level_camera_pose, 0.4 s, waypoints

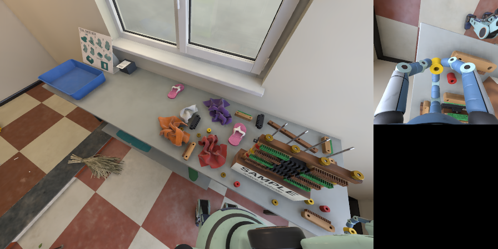R 713 718 -85, 0 100 0, -73 0 69, 23, tips 0 -18 147, 18 11 147, -18 10 146. Base. Camera 774, 0 84 55, 100 0 0
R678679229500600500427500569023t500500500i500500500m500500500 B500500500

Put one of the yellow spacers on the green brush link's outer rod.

R680652259499600500434499575009t500507497i492495496m508495497
